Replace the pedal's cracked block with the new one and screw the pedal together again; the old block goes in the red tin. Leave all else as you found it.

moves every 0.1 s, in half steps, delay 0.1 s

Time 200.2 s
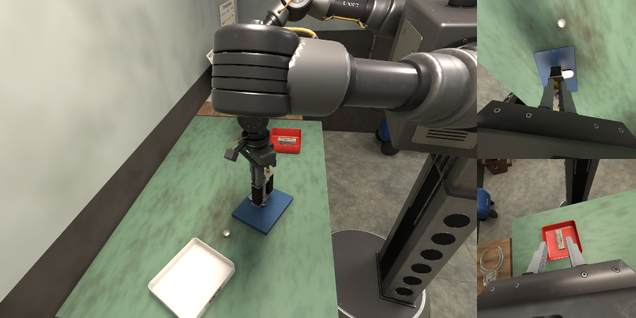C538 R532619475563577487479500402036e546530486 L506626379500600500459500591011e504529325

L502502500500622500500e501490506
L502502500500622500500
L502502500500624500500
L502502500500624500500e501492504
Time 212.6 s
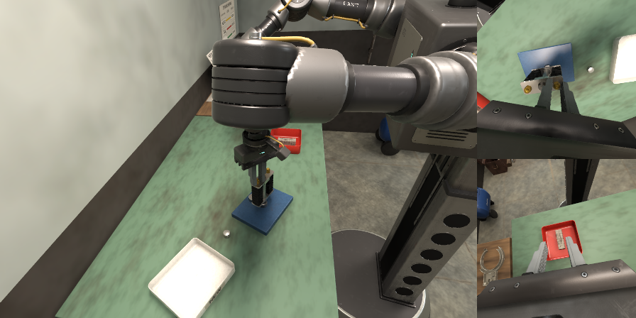C538 R532619475563577487479500402036e546530486 L507626379500600500413500450017e504532324

hold
hold
L502500500500518500500
L502502500500562500500
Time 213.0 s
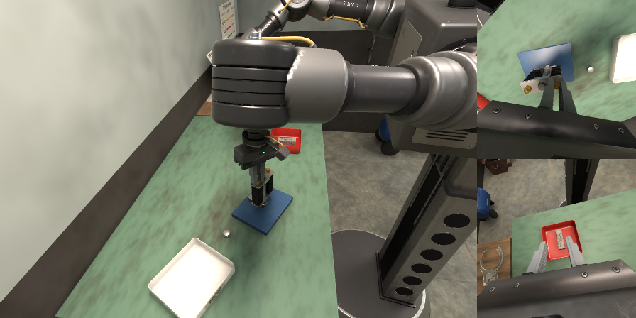C538 R532619475563577487479500402036e546530486 L507626379500600500413500451011e503532324

L502502500500602500500e501490504
L502502502500622500500
L502502502500626500500
L502502502500626500500
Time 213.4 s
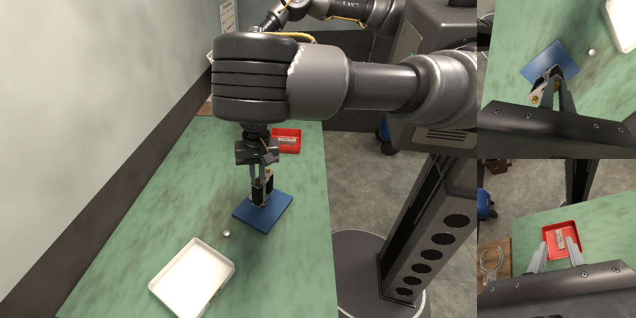C538 R532619475563577487479500402036e546530487 L506626379500600500400500507011e504530324

L502502502500626500500e501490506
L502502500500626500500
L504502501500628500500
L504502501500626500500
